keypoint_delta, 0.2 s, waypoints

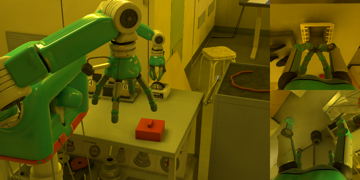R -31 422 830, 0 100 0, 25 0 97, 126, tips 0 -73 123, 72 0 123, 0 72 123, -72 0 123. L 104 797 1856, 0 100 0, 91 0 41, 16, tips 0 15 123, 14 0 123, 0 -14 123, -15 0 123. Base. Camera 1777, 0 42 91, 100 1 0

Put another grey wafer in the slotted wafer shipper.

R499500500t500500500i500500500m500500500r500500500 L469478516502501495494500491t500501500i502500500m500498500r498500500 B500500500
